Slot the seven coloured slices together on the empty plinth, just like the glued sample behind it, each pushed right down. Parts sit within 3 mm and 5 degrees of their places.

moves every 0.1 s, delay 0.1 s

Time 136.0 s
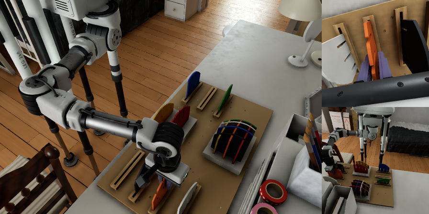C547 R500673334500600501416500555014e417610368

hold
hold
hold
hold
R500495500
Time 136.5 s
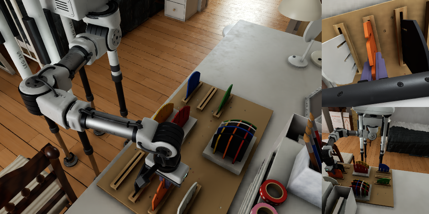C547 R500673334500600501416500555005e417610368

R500489500
R500481500
R500475501500499500500e499485502
R500463502500494500500e501480502
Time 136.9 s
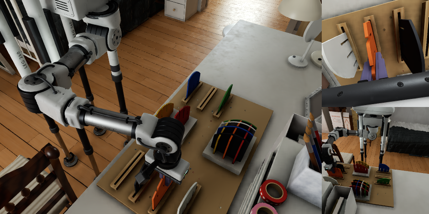C547 R500667334500600501416500555005e417608368

R500452504501487500500e501478503
R501448507501476500500e502479503
R501450510501467500500e503480503
R502454513501462500500e503483503
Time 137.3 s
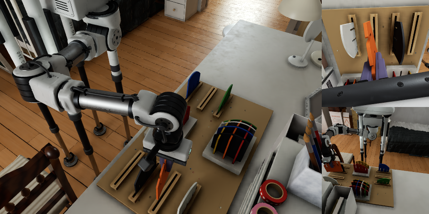C547 R500647336500600501405500532005e417600369

R502458516501460499500e502486503
R502462521501460499500e501483504
R503466527501460499500e499477507
R504471532501460499500e498480507
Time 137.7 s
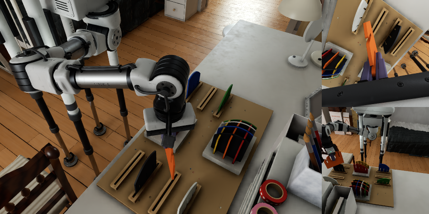C547 R501630343501600503403502475005e418593371

R504476536501460499500
R504483540501460499500
R505489542500460498500e498497502
R506495543500460498500e497492504
